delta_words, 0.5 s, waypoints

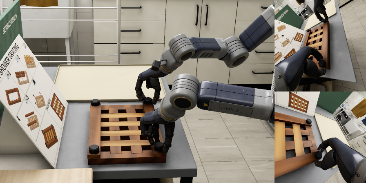R 50 613 1318, 0 100 1, -79 0 61, 36, tips 15 22 124, 24 72 126, 7 72 125, -10 40 60, -22 40 56. L 75 612 1014, 1 100 -1, 53 -1 -85, 36, tips 15 -21 124, 24 -72 125, 6 -72 125, -10 -39 61, -22 -41 55. Base. Camera 1545, 1 41 91, 100 -2 0

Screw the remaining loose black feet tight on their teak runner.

R right 0 ccw 54 open 1t500499500i500500500m500500500r500501505l500500502 L away 2 ccw 55 open 1t500500500i500500500m500500500r500500503l501502505 B500500500
